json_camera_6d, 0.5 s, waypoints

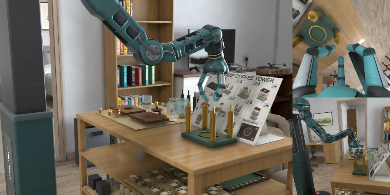R 258 -2 1406, -11 99 1, -60 -6 -80, 35, tips 0 -25 152, 22 13 152, -23 13 153. Base. Camera 1273, -1 -98 -18
{"arm": {"position": [0.258, -0.002, 1.406], "rotation": [0.795, 0.097, -0.599, -0.596, -0.055, -0.801], "gripper": 0.035, "thumb": [0.000, -0.025, 0.152], "index": [0.022, 0.013, 0.152], "middle": [-0.023, 0.013, 0.153]}, "base": [0.000, 0.000, 0.000]}

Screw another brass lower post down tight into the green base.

{"arm": {"position": [0.265, 0.003, 1.411], "rotation": [0.795, 0.101, -0.598, -0.595, -0.065, -0.801], "gripper": 0.035, "thumb": [0.000, -0.025, 0.152], "index": [0.022, 0.013, 0.152], "middle": [-0.023, 0.013, 0.152]}, "base": [0.002, 0.000, 0.001]}
